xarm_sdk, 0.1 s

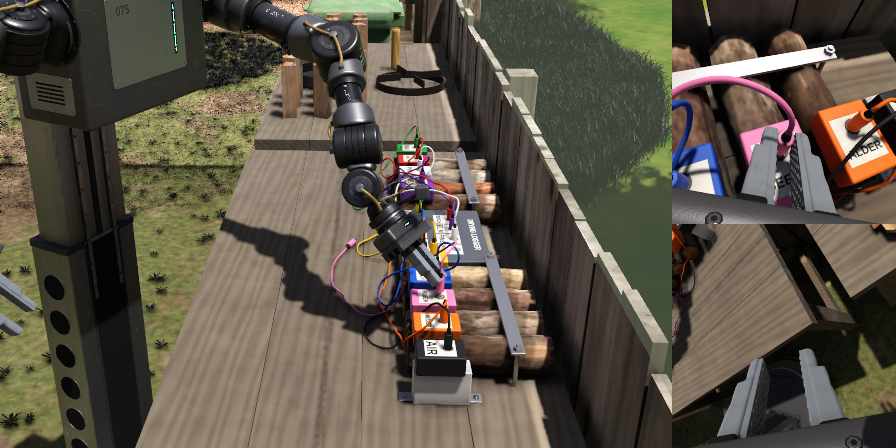R 415 -611 1144, 35 50 -79, 17 -86 -47, 27. L 741 22 989, 74 -4 -67, -5 -100 0, 12. Base. Camera 1233 -1224 1701, -44 79 -42, 87 49 0
right.set_servo_cartesian([414.7, -611.3, 1143.7, -149.1, -22.6, -2.0])
right.set_gripper_position(205)
left.set_servo_cartesian([740.9, 22.3, 988.6, 179.9, -48.2, -2.6])
left.set_gripper_position(93)
base.move(0.0, 0.0, 0.0)

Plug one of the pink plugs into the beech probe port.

right.set_servo_cartesian([414.6, -611.4, 1143.7, -149.1, -22.6, -2.0])
left.set_servo_cartesian([741.1, 22.0, 982.5, 179.9, -48.2, -2.6])
left.set_gripper_position(0)
